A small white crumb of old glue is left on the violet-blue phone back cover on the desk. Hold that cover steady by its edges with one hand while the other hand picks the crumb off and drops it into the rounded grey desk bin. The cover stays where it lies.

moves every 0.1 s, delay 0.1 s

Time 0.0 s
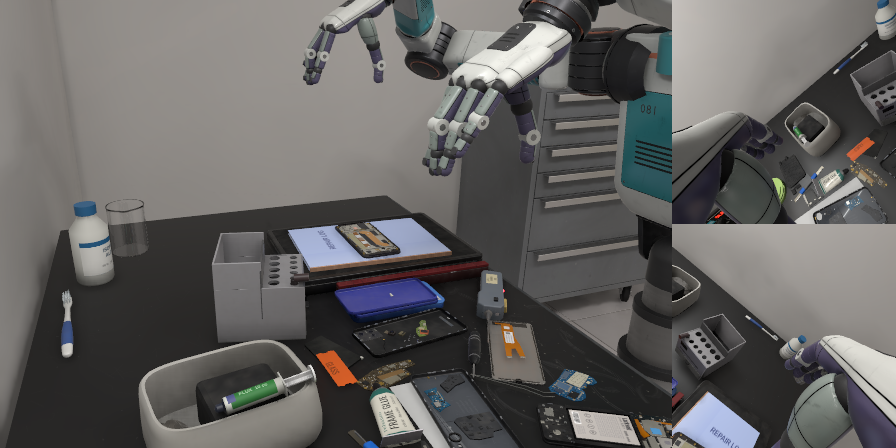C521 R504527495500600500406500467093t515490622i521603619m504605623r487605619l472601598e551522570 L538537398500600500594500534093t515510622i521397619m504395623r487394619l472398598e609516344

hold
Lm500501500
Li498500500m500515501r500508502l500502501
Li496500500m500539494r500536501l501519507
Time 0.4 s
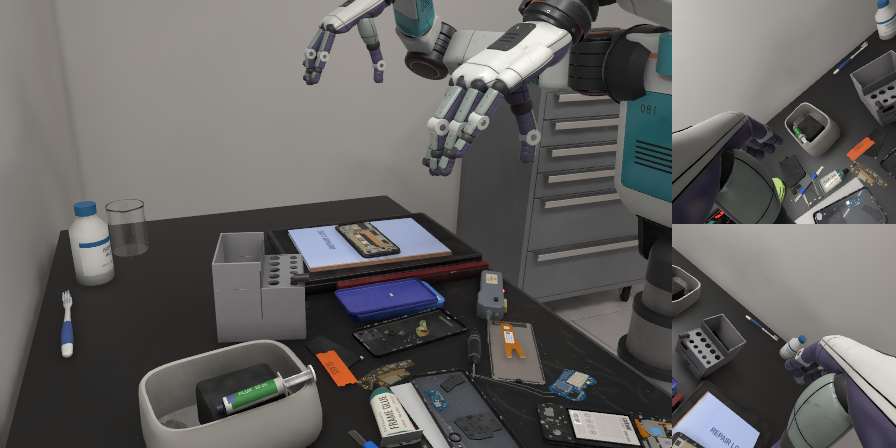C521 R504527495500600500406500466093t515490622i521603619m504605623r487605619l472601598e551522570 L538537398500600500594500534093t515510622i521397619m504399623r488396620l472399599e609516344

Li495500500m501557477r501558485l504543503
Lm502549466r503559464l509559481
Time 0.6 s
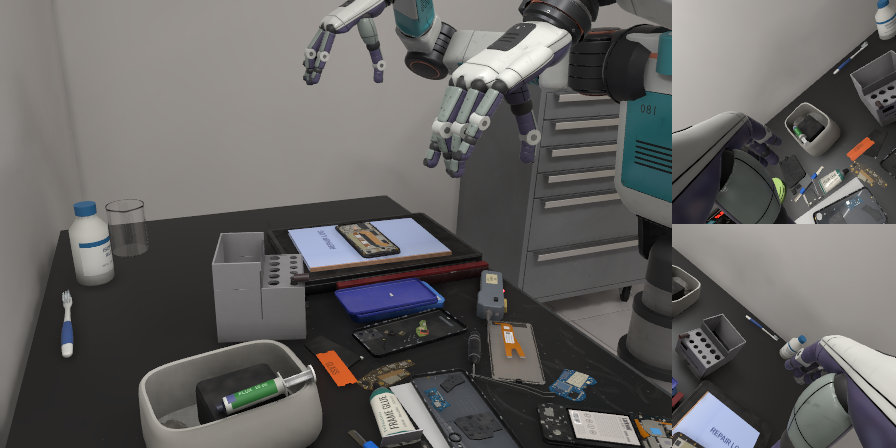C521 R504527495500600500406500466093t515490622i521603619m504605623r487605619l472601598e551522570 L538537398500600500594500534079t515510622i517397619m504436616r487432620l473420605e609516344

Lm502527472r504536463l509546467
Lr502514474l506523471
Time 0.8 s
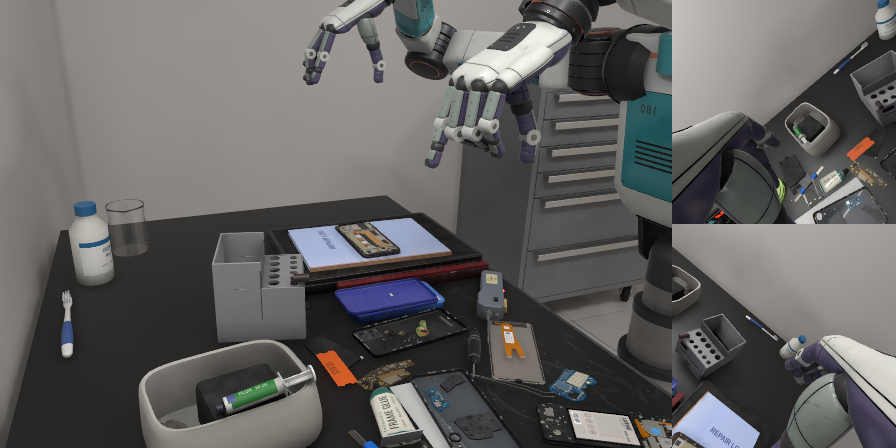C521 R504527495500600500406500466093t515490622i521603619m504605623r487605619l472601598e551522570 L538537398500600500594500534068t515510622i516397619m505458597r490461597l478455594e609516344

Lm501503494r501502490l503506489
Lr501501495l502502495
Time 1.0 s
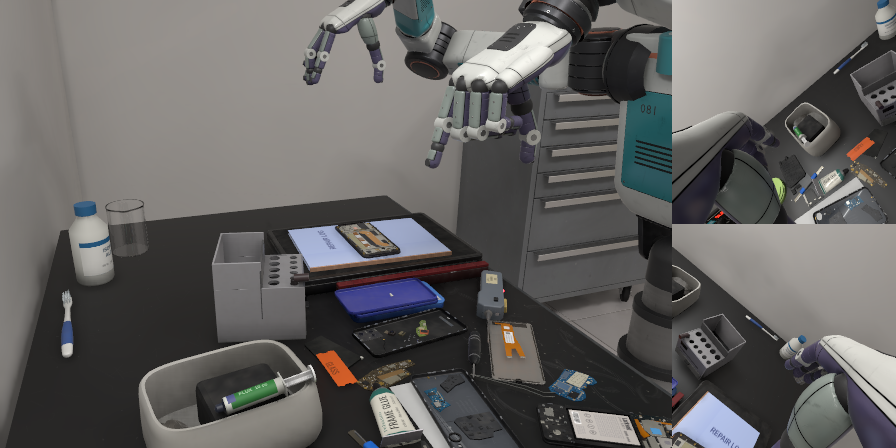C521 R504527495500600500406500466093t515490622i521603619m504605623r487605619l472601598e551522570 L538537398500600500594500534065t515510622i516397619m506463589r491468582l481466574e609516344

R500505495500497500500t500504500i500497501m500496500r500496500l500498501 L501505504t500496500i500503501r500501497
R500513487500493500500t500505500i500496501m500495500r500495500l500497502 L501512510t500492500i499506502r500501497
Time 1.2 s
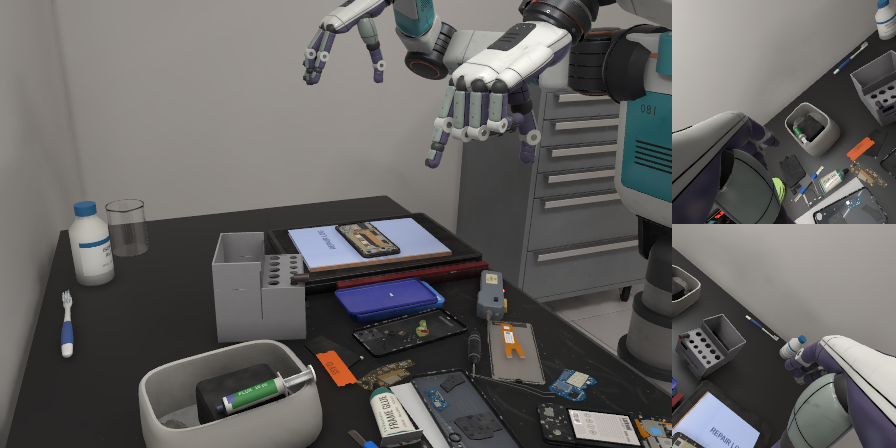C521 R504528494500600500406500465093t515491622i521603619m504604623r487604620l472601599e551522570 L538538399500600500594500533064t515509622i516397619m507464587r491468580l482468572e609517344

R499522479500488500500i500496501m500495500r500495500 L500521517t500490500i499509503
R499529473500484500500t500504500m500495500r500496500 L500528523t500490499i500510502
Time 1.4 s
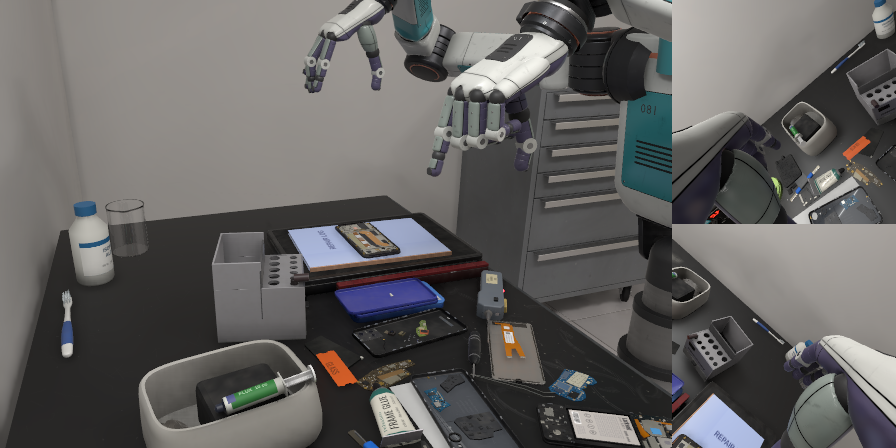C521 R504533489500600500410500457090t515495622i521599620m504600623r488600620l472599600e550525569 L538543402500600500594500534054t515502622i515403620m507464587r491468579l482468571e607518345

R499533471500482500500t500504500m500496500r500497500l500497501 L500531526t500491496i500510497
R499533471499481500500r500498500l500497501 L500531526t500489489i500510491
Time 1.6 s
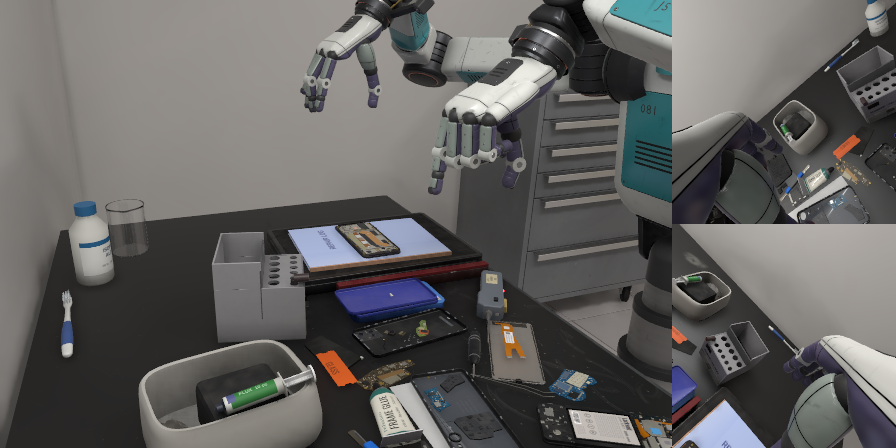C521 R504539484500600500415501447087t515496622i521599620m504598623r488598620l472598600e549526568 L538548406500600500594500534047t515497621i515408621m507464587r491468579l482468571e605520346

R499532472499481500500i500499501 L500529525t500490487i500510486
R500531474500481501500t500501500i500496501l500501500 L499528525t501490489i501510487
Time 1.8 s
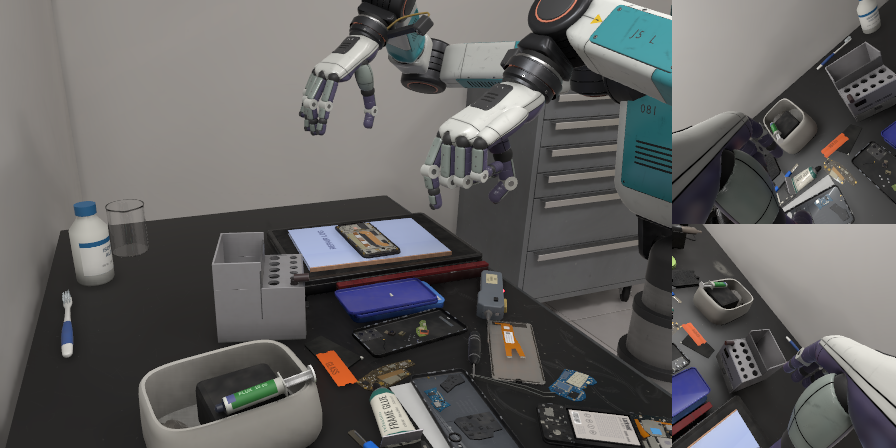C521 R503548476501600500426500433084t515498622i521599620m504597623r488597620l472596601e547532565 L538556414500600500594500534033t515488612i515417613m507464587r491468579l482468571e599525350

R500530475500481501500i500497501l500500501 L498527525t501491493i502510493e482511514
R500529476499482500500 L497526524t502491495i502510497
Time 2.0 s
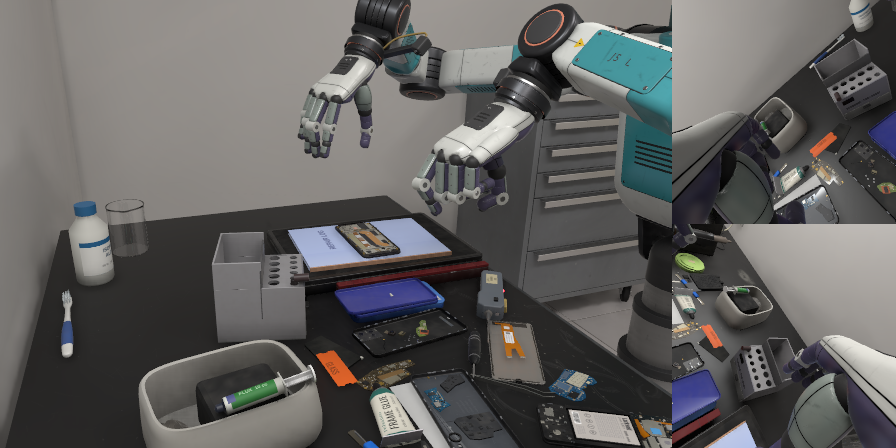C521 R503555471500600500437500422082t515499622i521596621m504597623r488597620l472597601e546535562 L537563419500600500594500534024t516482607i516424606m507464587r491468579l482468571e595528353

R500528478499482500500 L496525523t501490497i501509499
R500527479500481500500 L496525523t501490499i501509499
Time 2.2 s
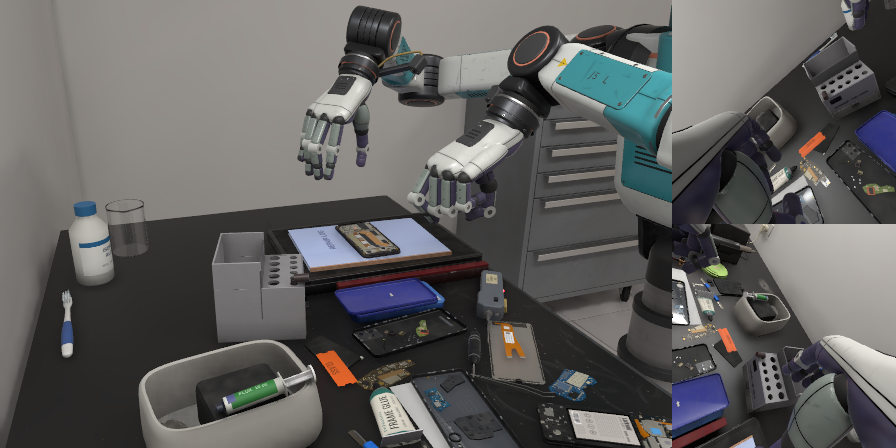C521 R503561466500600500449500414082t515499622i521596621m504597623r488597620l472596602e544539559 L536568424500600500594500534015t517476604i517430605m507464587r491468579l482468571e591531356

R500527481500481500500 L496523524t500490500i500505500
R500526482500482500500e495510487 L495522523t500494500i501505500
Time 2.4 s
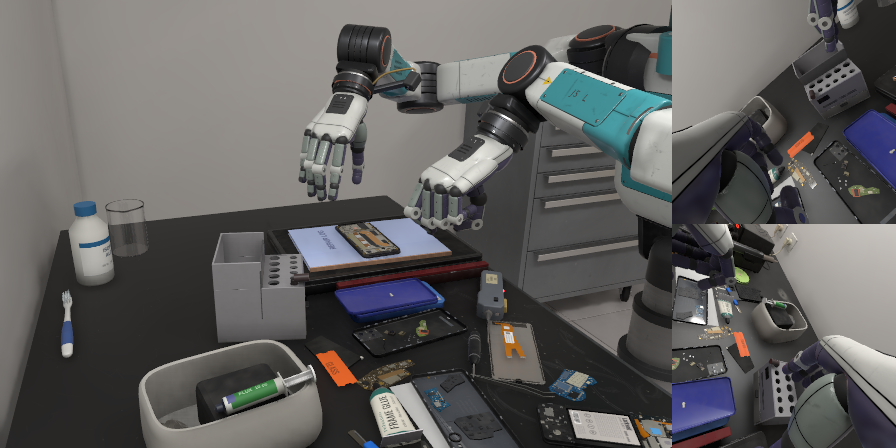C521 R503567461500600500462500407082t515499622i521596621m504597623r488597620l472595602e543542555 L535574430500600500594500534006t517470604i518434605m507464587r491468579l482468571e587534360

R501525484500482500500 L494521522t500502499i501503499m500500499l500500499
R501524485500481500500 L493520522t501495496i502512494m500501496r500501496l501500497
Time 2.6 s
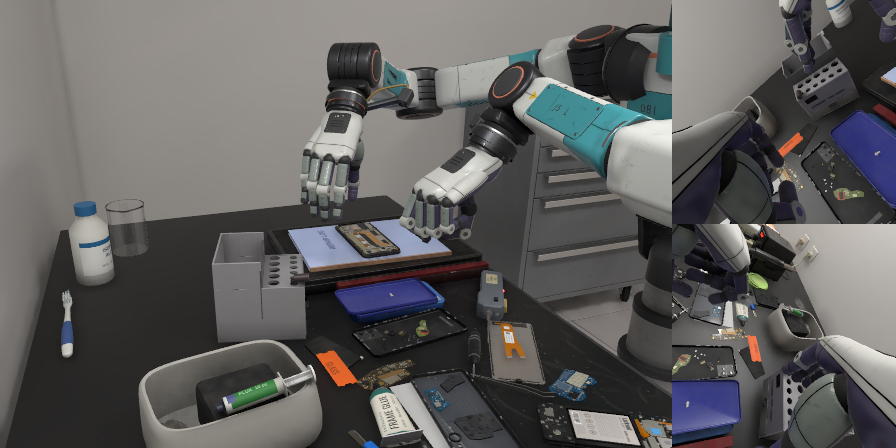C521 R503572458500600500472500404082t515499622i521596621m504597623r488597620l472595602e542543554 L534578433500600500594500534003t517468604i518436605m507464587r491468579l482468571e586536362

R501524486499481500500 L493519522t500502500i500501500m499500500r500500499l501500500e486509519
R501523487499481500500 L492518522t500499501e487508519
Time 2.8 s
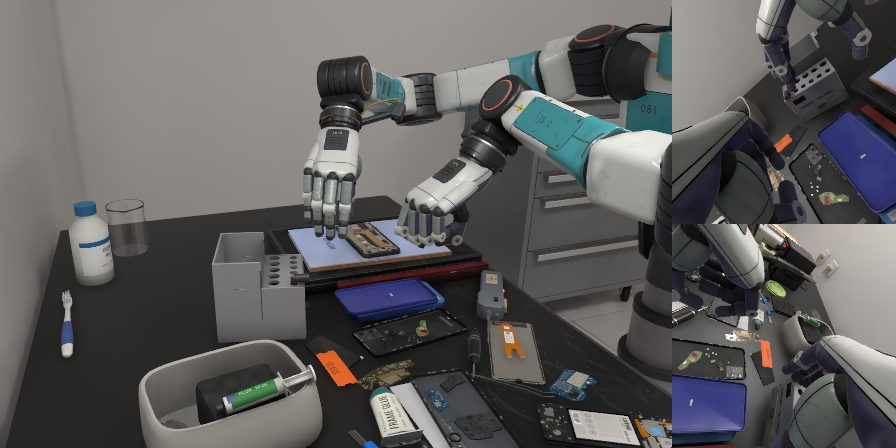C521 R503579454500600500490500400082t515499622i521596621m504597623r488597620l472595602e540547548 L532583440500600500594500534000t518466602i519442602m506464585r491469577l482468569e581539369

R501521489500481501500 L492517521t500500501m500499502e488509520
R501521490500482501500 L491516520t500499501
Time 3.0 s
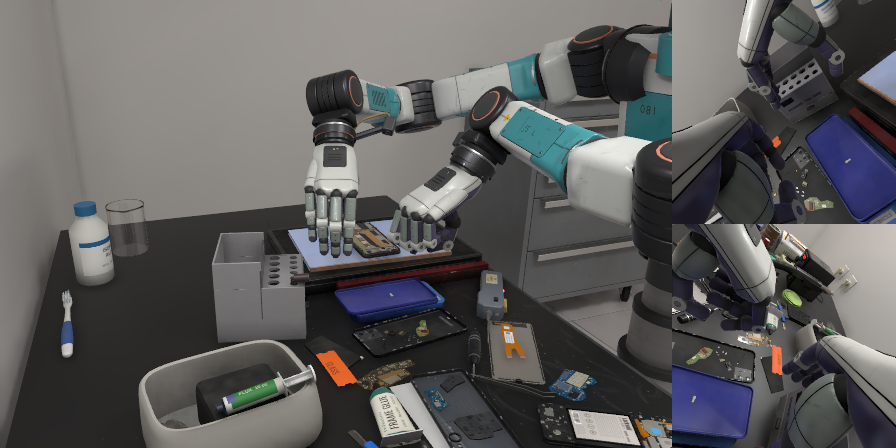C521 R503582452500600500502500400082t515499622i521596621m504597623r488597620l472595602e540548546 L531586443500600500594500533001t518468604i519439604m506464586r491469578l482468570e579540371

R501519492500483500500 L491514519
R501516494500484500500 L492511517
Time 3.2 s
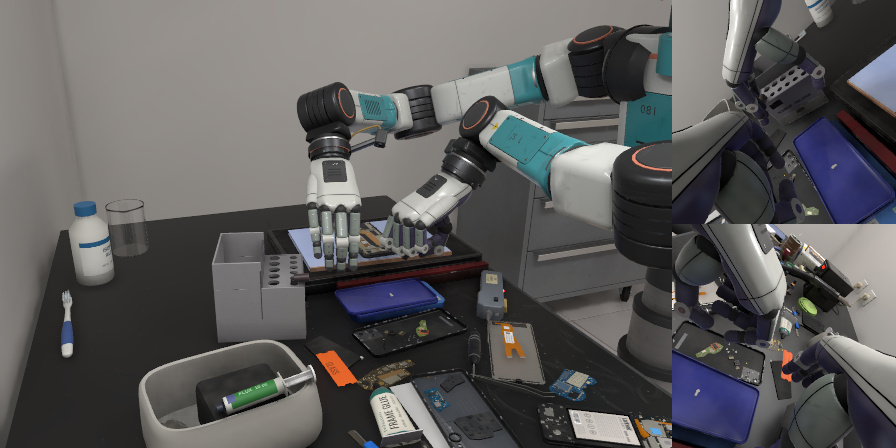C521 R503588450500600500519500402082t515499622i521596621m504597623r488597620l472595602e539551540 L528591449500600500594500534001t518467604i518438605m506463587r491468578l482468570e576544378

R501514495500489500500 L493510515
R501513496500494500500 L492509514500499501500
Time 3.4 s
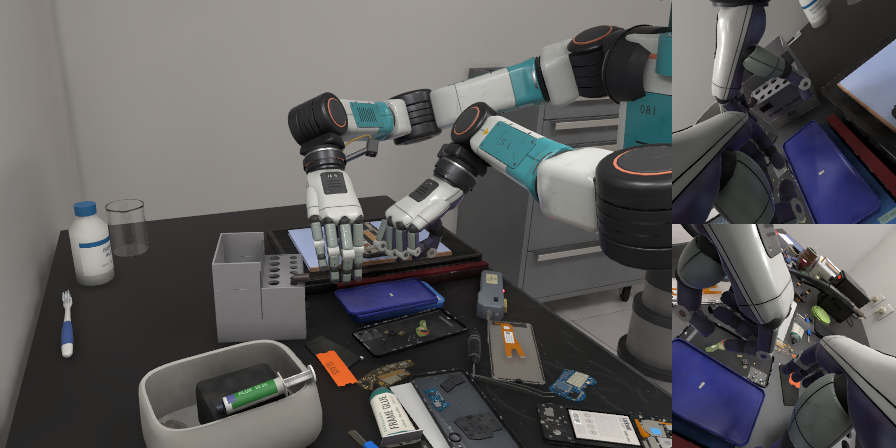C521 R503591449500600500527500404082t515499622i521596621m504597623r488597620l472595602e538552539 L527592451501600500594500534001t518467604i518438605m506463587r491468578l482468570e575544379

R502509498 L494506510
hold
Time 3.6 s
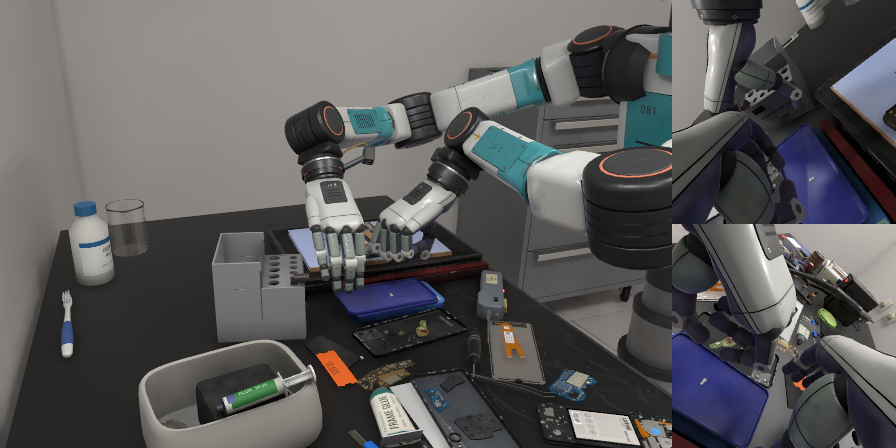C521 R503594448500600500530499405082t515499622i521596621m504597623r488597620l472595602e538554536 L525595455500600500594500534001t518467604i518438605m506463587r491468578l482468570e573546384

hold
R500499500
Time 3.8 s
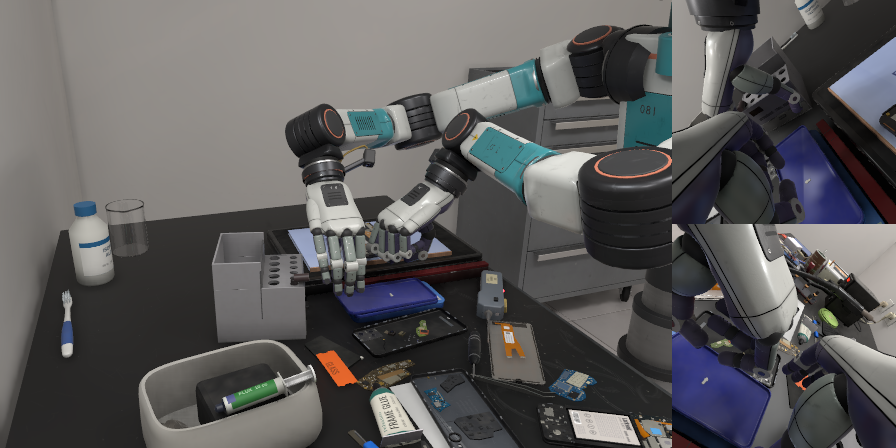C521 R504594448500600500530500405082t515499622i521596621m504597623r488597620l472595602e538554537 L525595455500600500594500534001t518467604i518438605m506463587r491468578l482468570e573546384

hold
hold
hold
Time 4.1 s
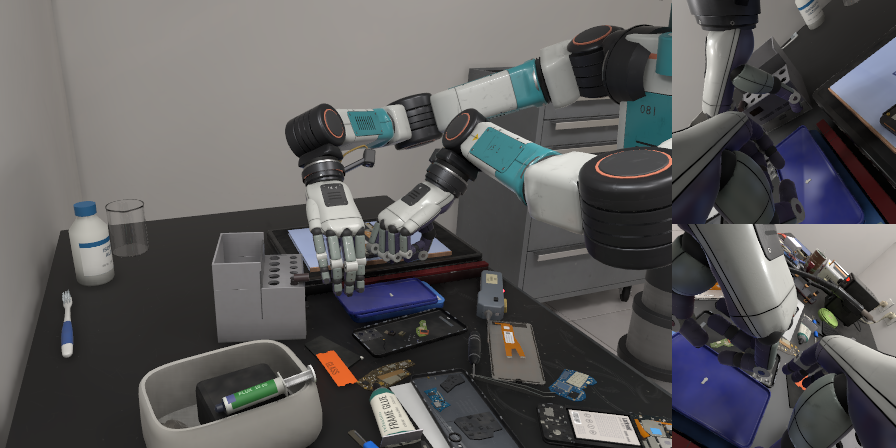C521 R504594448500600500530500405082t515499622i521596621m504597623r488597620l472595602e538554537 L525595455500600500594500534001t518467604i518438605m506463587r491468578l482468570e573546384

L501499500
R500498500
hold
L500499500
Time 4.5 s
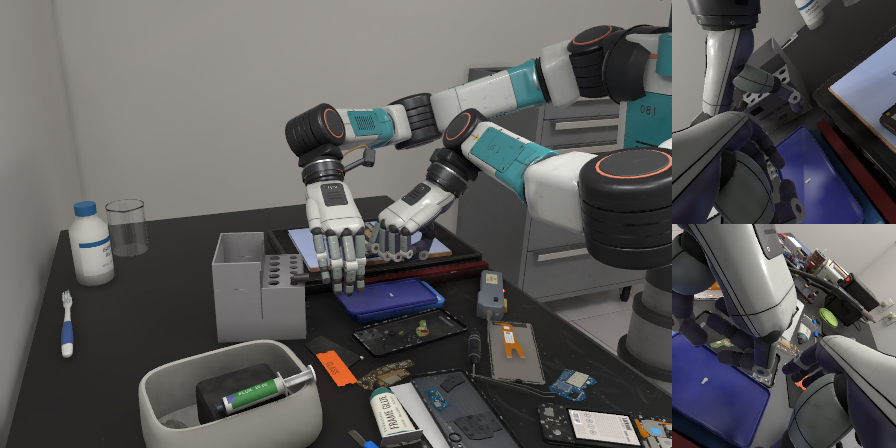C521 R503594448500600500530500405082t515499622i521596621m504597623r488597620l472595602e538554536 L525595455500600500594500534001t518467604i518438605m506463587r491468578l482468570e573546384

R501500500
R501502500 L499501500
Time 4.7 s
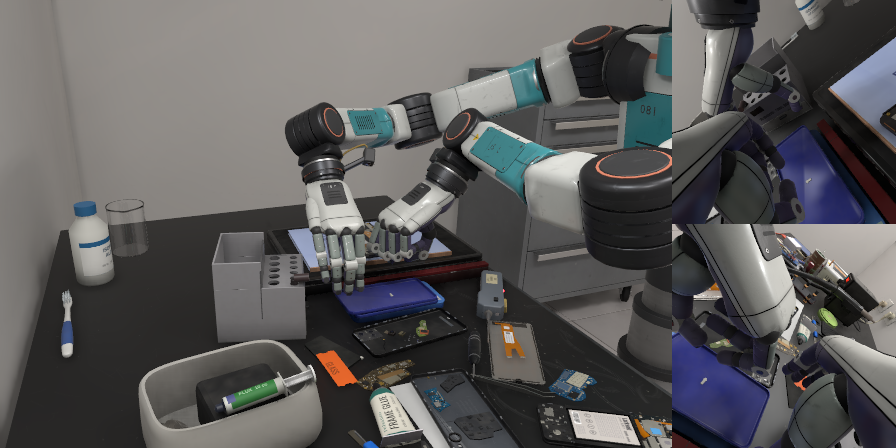C521 R503594448500600500530500405082t515499622i521596621m504597623r488597620l472595602e538554536 L525594455500600500594500534001t518467604i518438605m506463587r491468578l482468570e573546384

R501508500 L497509499500501500500
R500515500 L494517499
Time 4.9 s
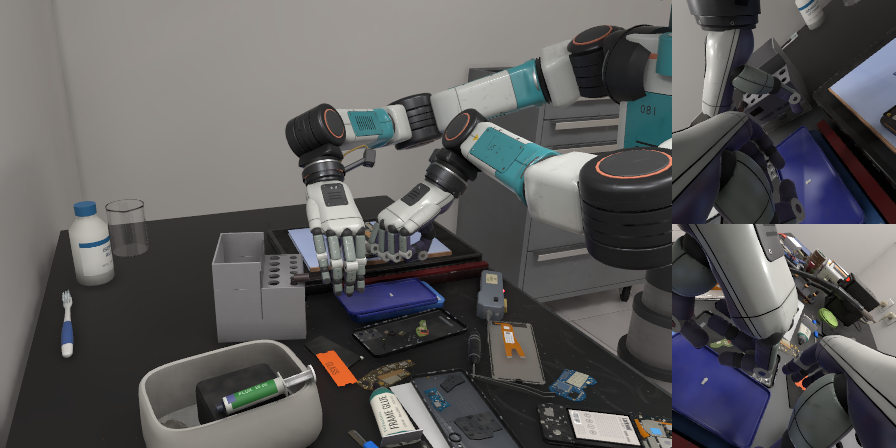C521 R504595448500600500530500405082t515499622i521596621m504597623r488597620l472595602e539554536 L524596454500600500594500534001t518467604i518438605m506463587r491468578l482468570e574547384

R500519500 L494521499e502506501
R500520500 L497521499500501500500
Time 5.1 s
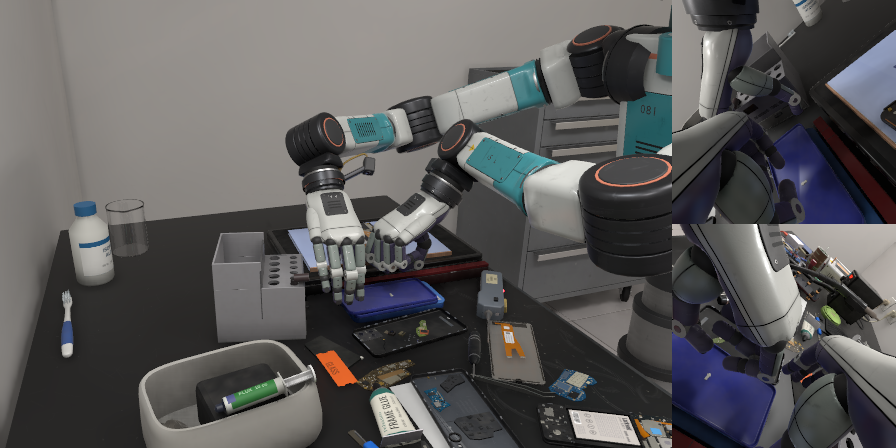C521 R503598448500600500530500404082t515499622i521596621m504597623r488597620l472595602e539555536 L523600454500600500594500534001t518467604i518438605m506463587r491468578l482468570e574548384

R501516500501499501500 L499515499
R501510500 L500511500
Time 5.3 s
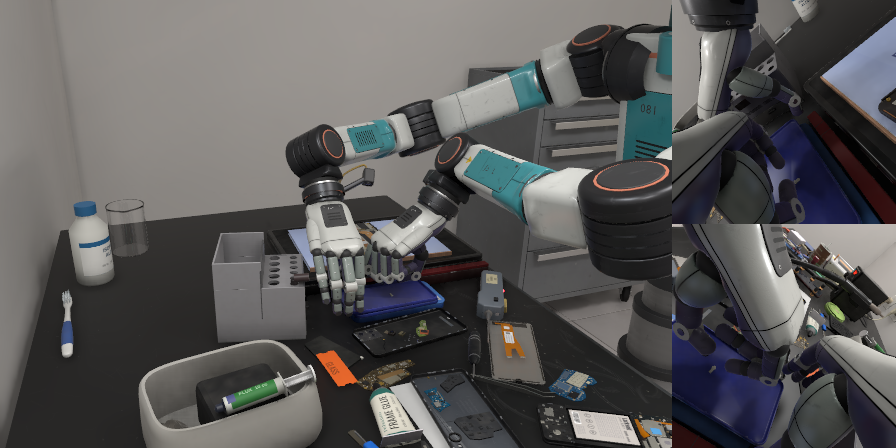C521 R504603448500600500530500405082t515499622i521596621m504597623r488597620l472595602e540557536 L522604454500600500594500533001t518467604i518438605m506463587r491468578l482468570e574549384

R500505500500500500500 L500506500
R500503500
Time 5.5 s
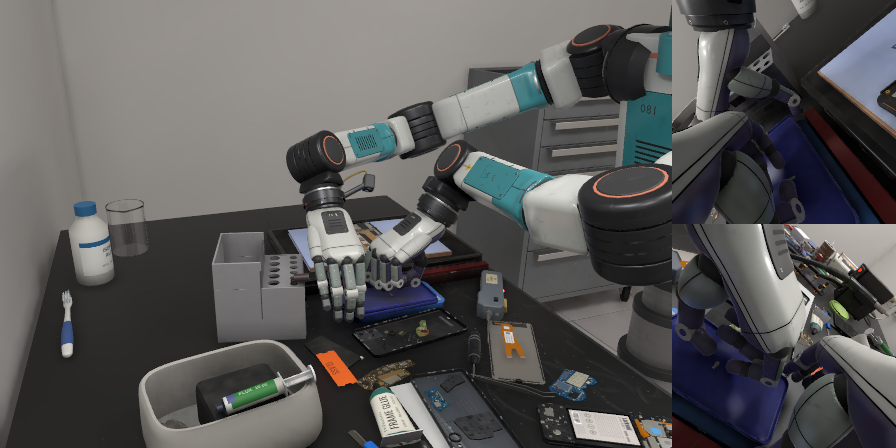C521 R504605448500600501530501405082t515499622i521596621m504597623r488597620l472595602e540558535 L522606454500600500594500533001t518467604i518438605m506463587r491468578l482468570e575551385

L500501500
hold
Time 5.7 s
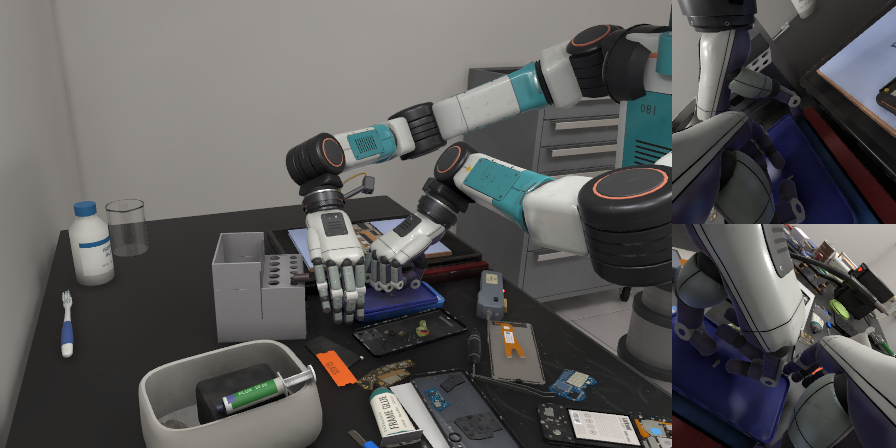C521 R504605448500600500530500405082t515499622i521596621m504597623r488597620l472595602e540558535 L522607454500600500594500533001t518467604i518438605m506463587r491468578l482468570e575551385

hold
Rt500502500i500498500m500498500r500499500l500498501
Rt500505500i500495501m500494500r500495500l501496502 L501499500
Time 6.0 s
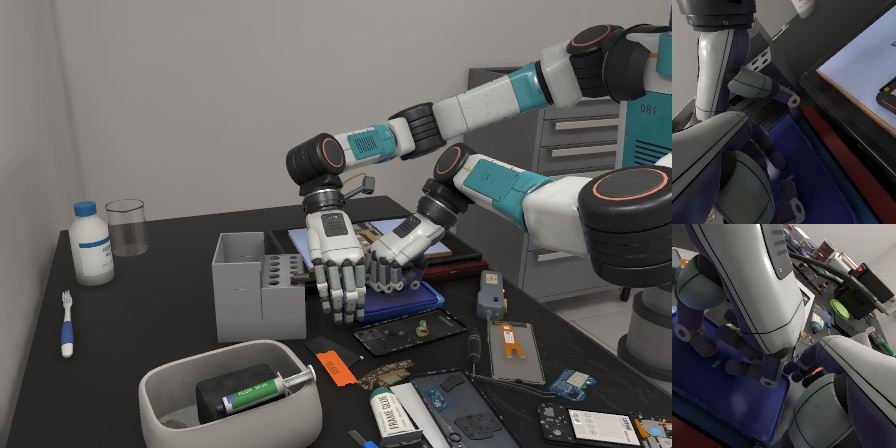C521 R504605448500600500530500405082t515499622i521596621m504597623r488597620l472595602e540558535 L522607454500600500594500533001t518467604i518438605m506463587r491468578l482468570e575551385

Rt500508500i500492501m500491500r500492500l501493503
Rt500505500i500492501m500495500r500490500l500496502
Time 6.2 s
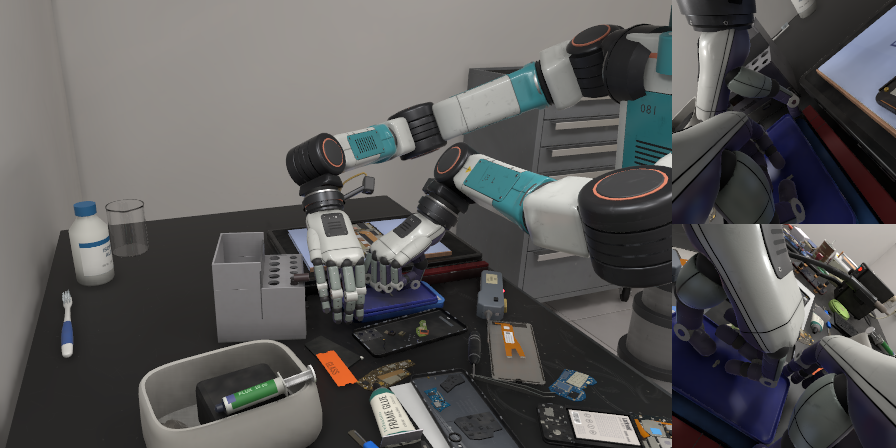C521 R504605448500600500530500405073t515503622i521592622m504591623r488592620l472591604e540558535 L522607454500600500594500533001t518467604i518438605m506463587r491468578l482468570e575551385

Rt500498500i500494501m500495500r500496500l500496501
Rt500502500i500494501m500500499r500496500l500495502
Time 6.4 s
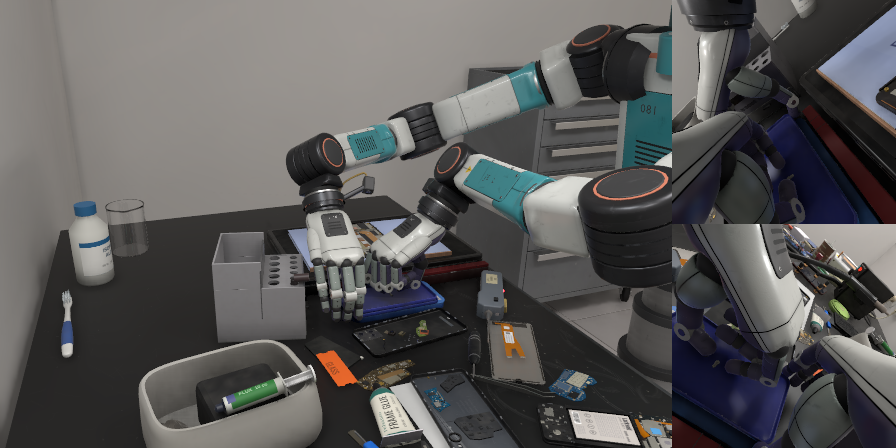C521 R504605448500600500530500405072t515502622i521590622m504588623r488587620l472588604e540558535 L522607454500600500594500533001t518467604i518438605m506463587r491468578l482468570e575551385

Rt501509500i500493501m500499500r500495500
Rt501515500i500491501m500499500l500497501
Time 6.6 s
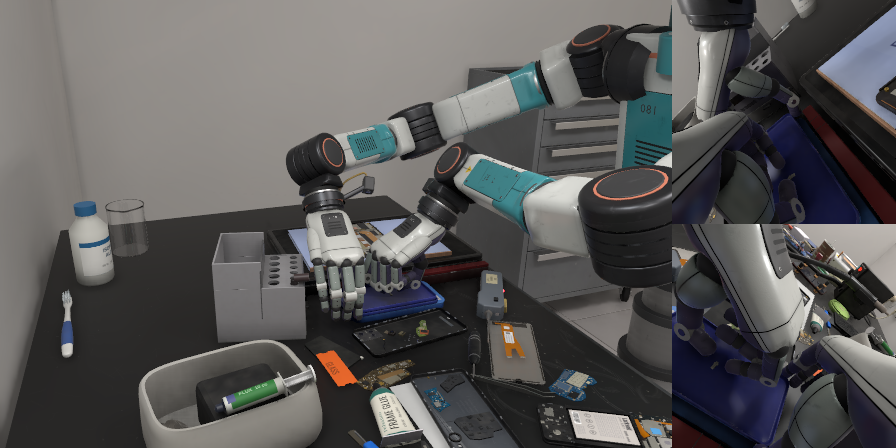C521 R504605448500600500530500405071t515502622i521589623m504588622r488585620l472585606e540558535 L522607454500600500594500533001t518467604i518438605m506463587r491468578l482468570e575551385

Ri499490501
Rt500513500i499486501m500497500r500498500l500498501
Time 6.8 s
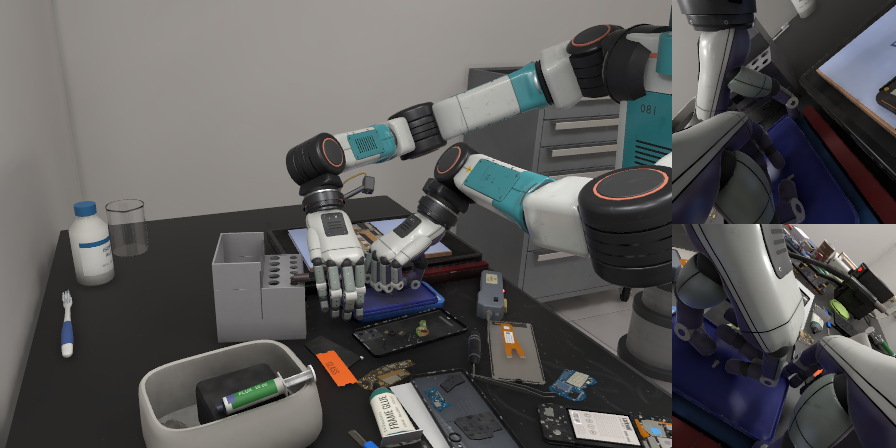C521 R504605448500600500530500405069t515504622i521591622m504586623r488582620l472583606e540558535 L522607454500600500594500533001t518467604i518438605m506463587r491468578l482468570e575551385

Rr500498500
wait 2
L500502501
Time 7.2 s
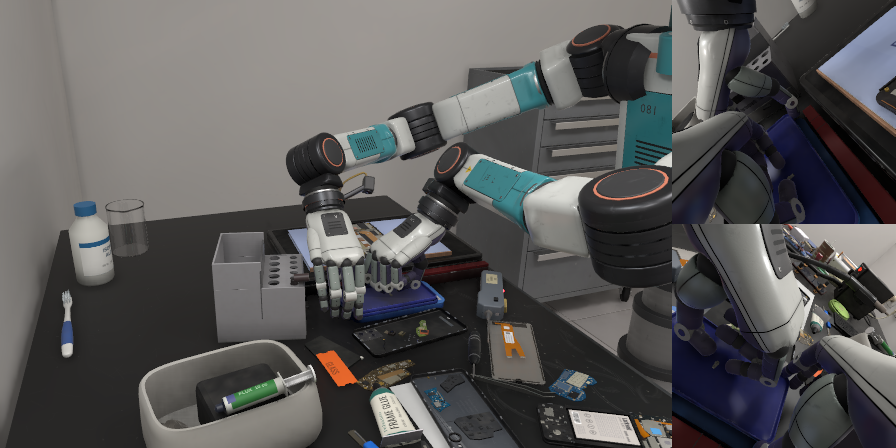C521 R504605448500600500530500405068t514504623i521590623m504585623r488581620l472582606e540558535 L522607454500600500594500533001t518467604i518438605m506463587r491468578l482468570e575551385

L500504501
Rt502513499 L500505501
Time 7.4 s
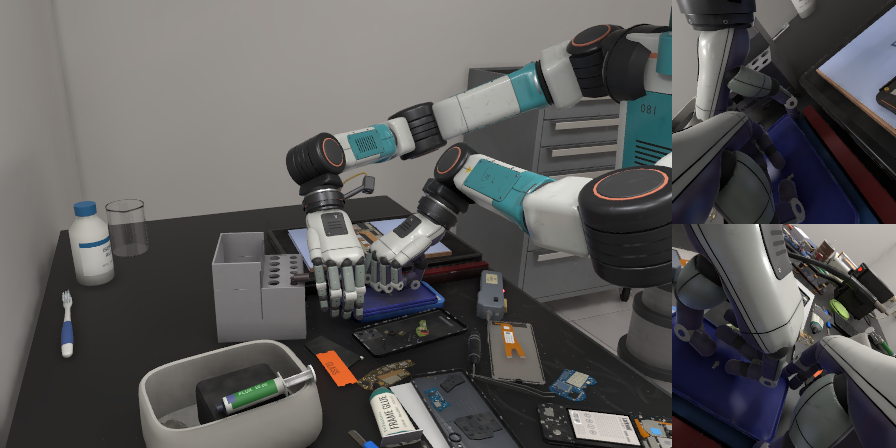C521 R504605448500600500530500405068t514504623i521590623m504585623r488581620l472582606e540558535 L522607454500600500594500533001t518467604i518438605m506463587r491468578l482468570e575552385

L500505500
hold
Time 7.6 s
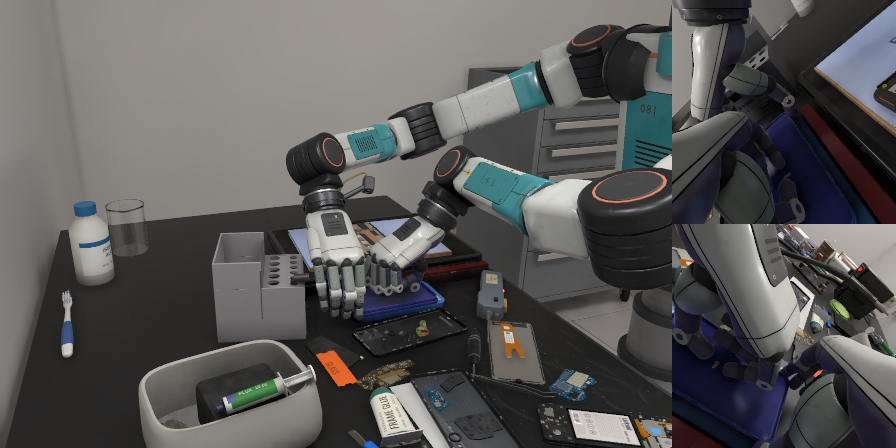C521 R504605448500600500530501405068t514505623i521590623m504585623r488581620l472582606e540558535 L522609454500600500594500533001t518467604i519438604m506463587r491468578l482468570e575552385

hold
L501502500t500498500i500501500
Lt500495500i501504500
L501502500500500499500
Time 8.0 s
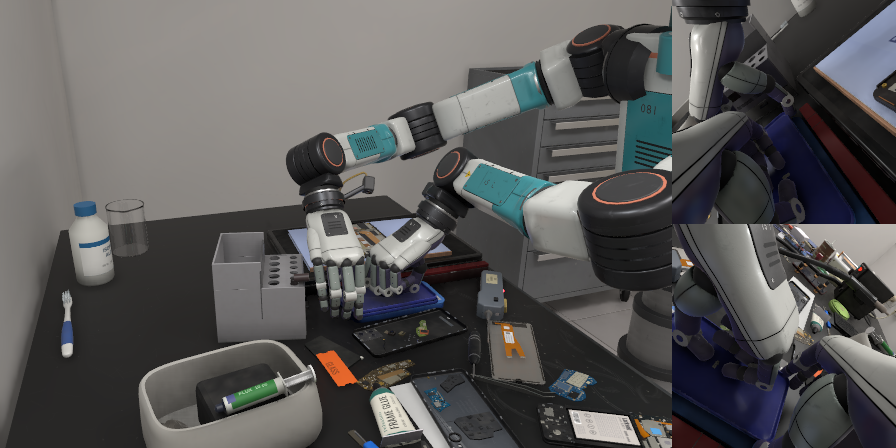C521 R504605448500600500530500405068t515505623i521591622m504585623r488581620l472582606e540558535 L522609454500600500594500533000t518466604i519439604m506463587r491468578l482468570e575553385

Lt500496500i500504500
Li500504499
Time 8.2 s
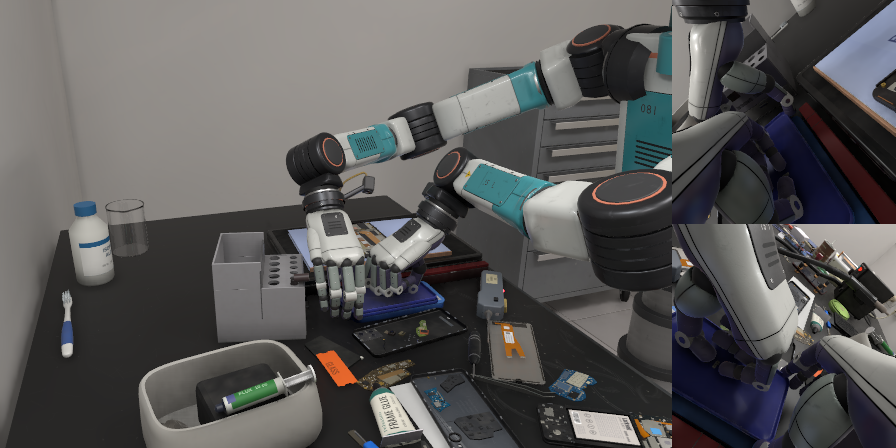C521 R504605448500600500530500405068t515505623i521591622m504585623r488581620l472582606e540558535 L522609454500600500594500533000t518463604i520442604m506463587r491468578l482468570e575553385

Li500504499
Lt500498500
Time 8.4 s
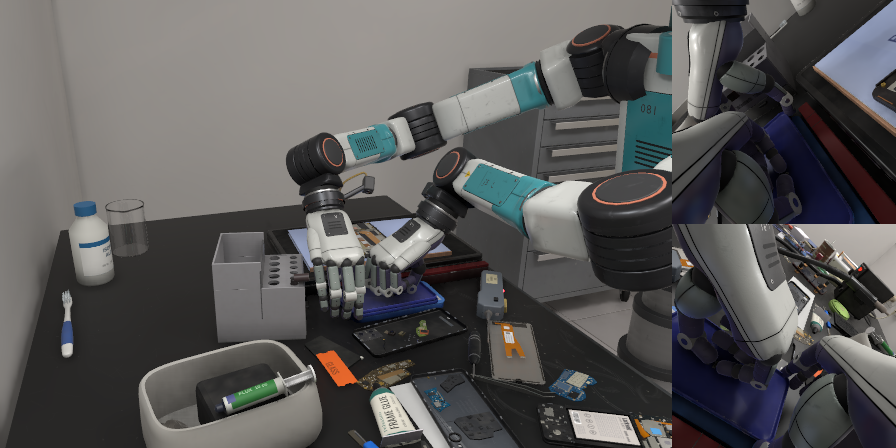C521 R504605448500600500530500405068t515505623i521591622m504585623r488581620l472582606e540558535 L522609454500600500594500533000t518461604i519445603m506463587r491468578l482468570e575553385

Lt500498501i500502500
Lt500498501
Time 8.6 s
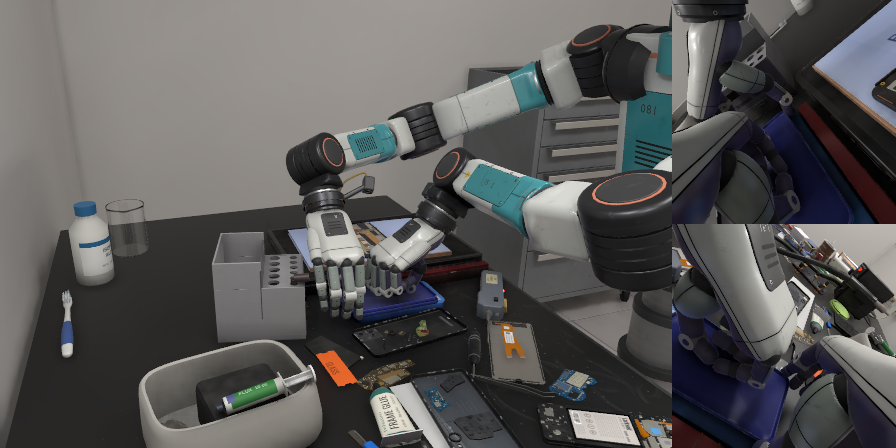C521 R504605448500600500530500405068t515505623i521591622m504585623r488581620l472582606e540558535 L522609454500600500594500533000t517459603i520446603m506463587r491468578l482468570e575553385

Lt500498501
Lt500498500
Lt500498500
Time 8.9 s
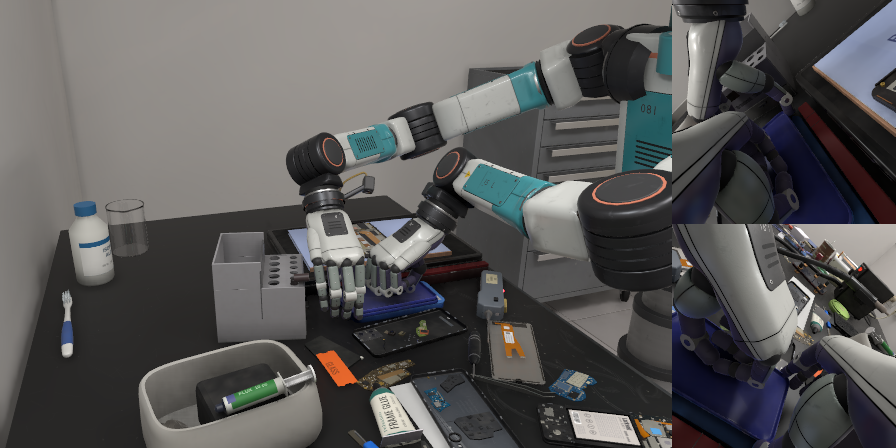C521 R504605448500600500530500405068t515505623i521591622m504585623r488581620l472582606e540558535 L522609454500600500594500533000t517459604i520446603m506463587r491468578l482468570e575553385

Lt500498500
Lt501500499i501503498
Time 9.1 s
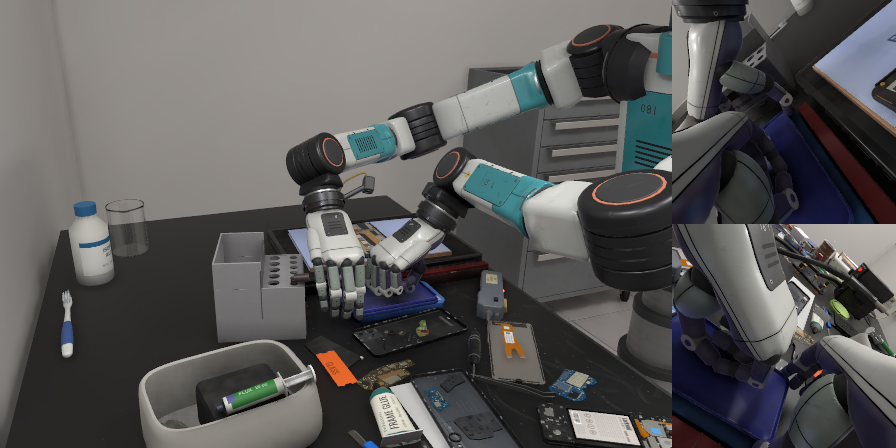C521 R504605448500600500530500405068t515505623i521591622m504585623r488581620l472582606e540558535 L522609454500600500594500533000t517458604i520446603m506463587r491468578l482468570e575553385

Rt503512499 Lt501498498i501504497m500502496r500501496l501500497
Ll502501496
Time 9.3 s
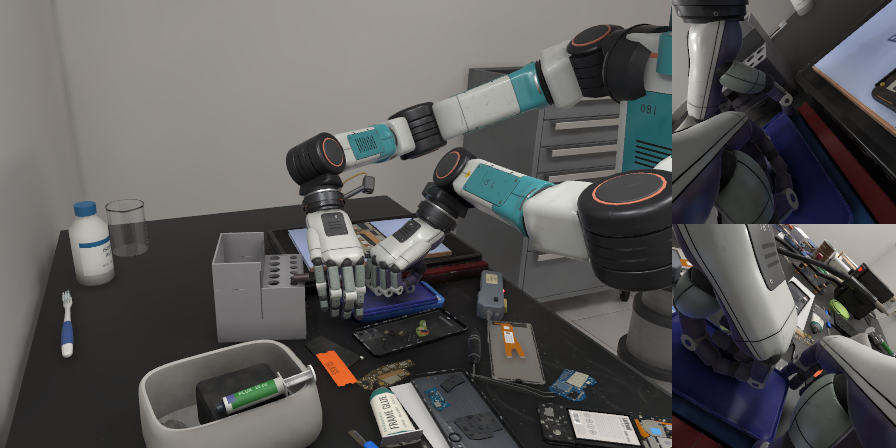C521 R504605448500600500530500405068t515505623i521591622m504585623r488581620l472582606e540558535 L522609454500600500594500533000t517458604i520446603m506463587r491468578l482468570e575553385

Lm500502496r500501496
Lm500502496r500501496l501501496
